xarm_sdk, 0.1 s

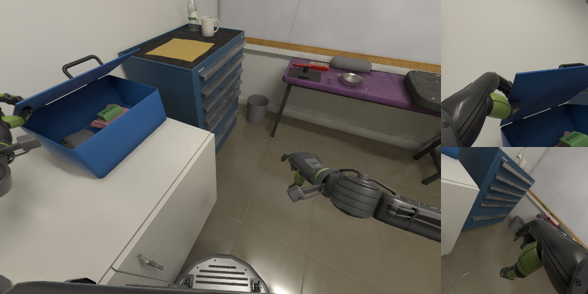R 400 -197 62, 28 8 -96, 94 16 29, 54, tips 15 -1 125, 15 94 125, 7 43 74, -10 41 66, -21 39 60. L 439 540 260, 89 24 -39, -25 -46 -85, 0, tips 15 -41 124, 23 -56 125, 6 -56 124, -10 -42 56, -22 -42 51. Base. Head 3 49. Camera 98 6 519, 66 3 -75, 5 -100 0
right.set_servo_cartesian([400.1, -197.0, 62.0, 163.4, -1.7, 100.3])
right.set_gripper_position(481)
right.move_thumb(15.1, -0.5, 124.5)
right.move_index(14.8, 94.1, 125.5)
right.move_middle(6.6, 43.4, 74.4)
right.move_ring(-9.8, 40.7, 66.2)
right.move_little(-21.2, 39.1, 59.5)
left.set_servo_cartesian([439.1, 540.4, 259.5, -114.6, -20.5, -66.0])
left.set_gripper_position(4)
left.move_thumb(15.2, -40.7, 123.6)
left.move_index(23.5, -56.4, 124.9)
left.move_middle(5.7, -56.1, 124.2)
left.move_ring(-10.0, -42.5, 56.1)
left.move_little(-21.8, -41.6, 51.2)
base.move(0.0, 0.0, 0.0)
head.move(2.8, 48.7)

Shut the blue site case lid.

right.set_servo_cartesian([400.1, -197.2, 61.9, 163.4, -1.7, 100.3])
right.set_gripper_position(482)
right.move_index(14.8, 93.4, 125.4)
right.move_ring(-9.9, 40.7, 66.3)
right.move_little(-20.4, 39.0, 59.4)
left.set_servo_cartesian([438.1, 537.5, 254.6, -114.2, -19.4, -66.6])
left.set_gripper_position(0)
left.move_thumb(18.9, -50.4, 120.3)
left.move_index(23.1, -54.4, 124.1)
left.move_middle(6.3, -53.6, 123.2)
left.move_ring(-10.1, -42.4, 56.2)
left.move_little(-21.2, -40.8, 51.8)
head.move(2.7, 48.7)
